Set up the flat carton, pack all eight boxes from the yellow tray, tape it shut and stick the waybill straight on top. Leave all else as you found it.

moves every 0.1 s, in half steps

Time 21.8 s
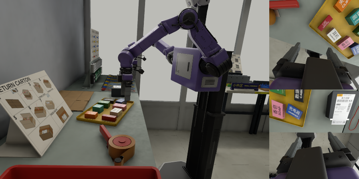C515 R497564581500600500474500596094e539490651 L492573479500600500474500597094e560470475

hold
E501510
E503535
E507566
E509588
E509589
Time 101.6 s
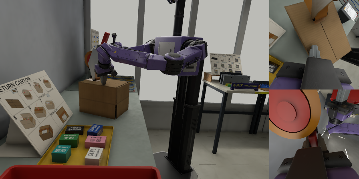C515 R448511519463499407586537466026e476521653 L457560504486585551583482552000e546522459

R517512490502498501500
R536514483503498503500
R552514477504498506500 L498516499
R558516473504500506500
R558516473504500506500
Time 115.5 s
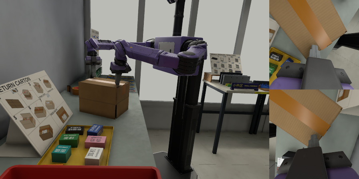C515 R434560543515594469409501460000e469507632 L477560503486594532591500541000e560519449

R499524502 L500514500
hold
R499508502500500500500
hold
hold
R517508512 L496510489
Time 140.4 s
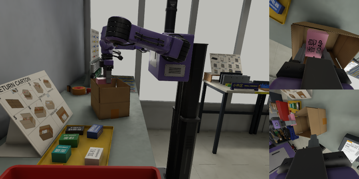C515 R450545580507571430467568565000e523505652 L462559509500600500459500591053e484491430

L502638498e488582503
L502638498e489580507
L504638498e493578513
Re500496500 L502634498e497578514
L502628498e498574518
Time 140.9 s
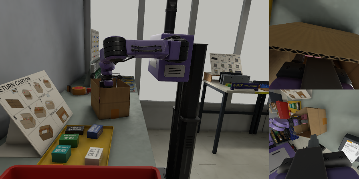C515 R450545580507571430467568565000e523506652 L462592508501600500459501591053e482509432

L502600500e503562512
L502570498e503542508
L500534500
L500514500500500500514
L500502500
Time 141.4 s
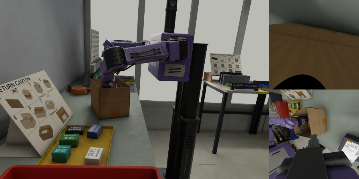C515 R450545580507571430467568565000e523505652 L462606508500600500459500591062e482518434

hold
hold
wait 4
L500500498
L502500496
hold
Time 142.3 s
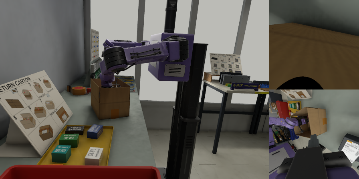C515 R450545580507571430467568565000e523505652 L462606508501600500459500591067e482518434

hold
hold
L500442500
L498386500e500436478
L498338502e501408472
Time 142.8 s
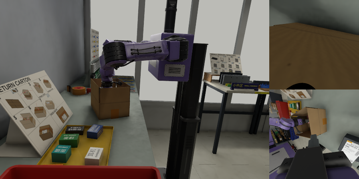C515 R449545580507571430467568565000e523505652 L462598508500600500459500591067e482513432

L502332500500500500500e508406475
L502330500e512400481
L501338494500502500497e518406482
L501366468498504498500e528426465
L504402434498506498497e540452442
